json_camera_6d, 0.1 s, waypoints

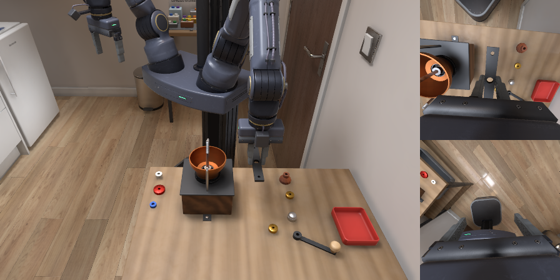R -342 -293 997, 0 79 61, -79 -37 49, 110. L 128 54 803, 0 80 60, 100 1 -1, 24. Base. Camera 1500, 0 -80 -61
{"right": {"position": [-0.342, -0.293, 0.997], "rotation": [-0.615, 0.478, -0.627, -0.789, -0.374, 0.488], "gripper": 0.110}, "left": {"position": [0.128, 0.054, 0.803], "rotation": [0.015, -0.602, 0.799, 1.000, 0.007, -0.014], "gripper": 0.024}, "base": [0.000, 0.000, 0.000]}

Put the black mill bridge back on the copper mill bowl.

{"right": {"position": [-0.341, -0.293, 0.997], "rotation": [-0.615, 0.476, -0.628, -0.789, -0.373, 0.489], "gripper": 0.110}, "left": {"position": [0.102, 0.031, 0.786], "rotation": [0.014, -0.609, 0.793, 1.000, 0.011, -0.009], "gripper": 0.015}, "base": [0.000, 0.001, 0.000]}
